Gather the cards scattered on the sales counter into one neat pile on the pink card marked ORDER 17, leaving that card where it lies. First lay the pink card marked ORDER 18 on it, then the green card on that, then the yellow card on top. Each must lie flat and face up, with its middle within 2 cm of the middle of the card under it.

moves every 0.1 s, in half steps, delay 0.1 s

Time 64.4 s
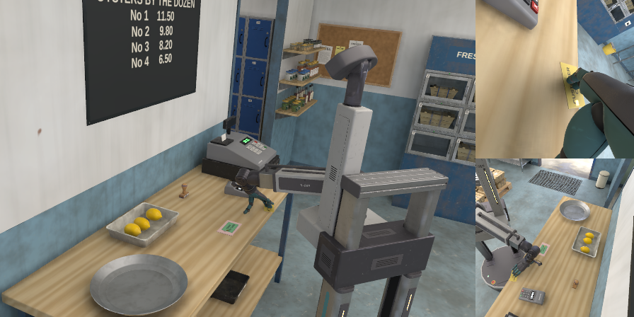C520 R551747728508597477574509567093t514464605i521630599m504633603r488632600l468624576e550690708

R517502496
R517500496
R511492498
R504482499m500498501
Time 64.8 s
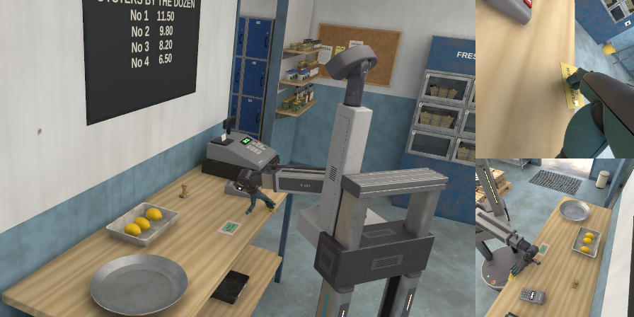C520 R554747727508597477573510567093t514464605i521630599m504632603r488632600l468624576e553690706

R502462503m500500499
R501450504m500501499
R501466502m500502499
R501488502
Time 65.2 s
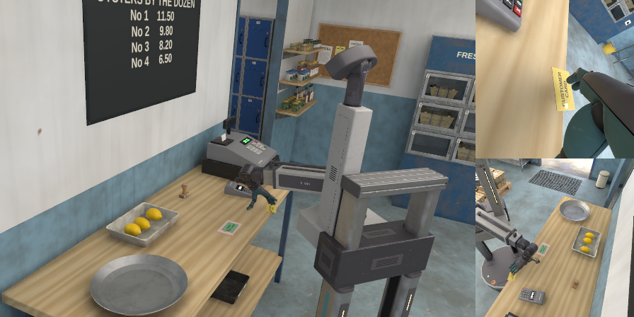C520 R554739727508597476574510567093t514464605i521630599m504631603r488632600l468624576e554683706

hold
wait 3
Rt501500500i500499501m500499501
Rt501504506i498494507m499487507r500493505l500499502
Rt502512512i496484514m499449512r499460516l500487514
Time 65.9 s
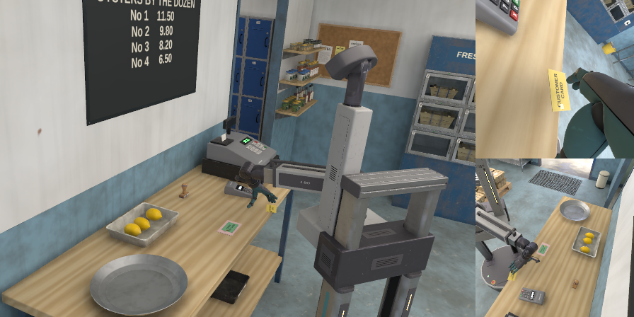C520 R554738727508597476574510567093t515464605i521630599m504632603r488632600l468624576e554682706

Rt501520514i495480515m501421497r501421504l505447526
Rt502520511i497480512m503425477r503417481l511421506
Rt500515505i498487506m502455473r504444467l512429481
Rt501508502l510460468
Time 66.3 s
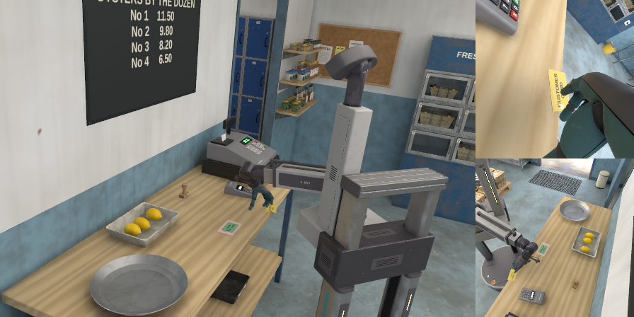C520 R554738727508597476574510567086t516482620i516610616m505554605r488556607l472572603e554682706

Rt499503500m501495493l505487480
Rt498500499r500498497
Rt498500500r500497495l501499498
R508500504496502501500t499504500i499486500
